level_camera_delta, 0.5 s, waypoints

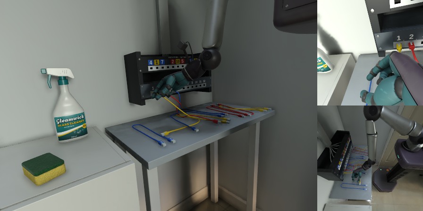R -16 95 644, -69 64 -33, -43 1 90, 11, tips 15 28 124, 16 66 126, 6 43 74, -10 40 66, -22 39 60. Base. Camera 1031, -2 20 98, 100 8 0

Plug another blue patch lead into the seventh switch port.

R493530467506413496499t500500500i500500499m500500499r500500500l500500500 B500500500
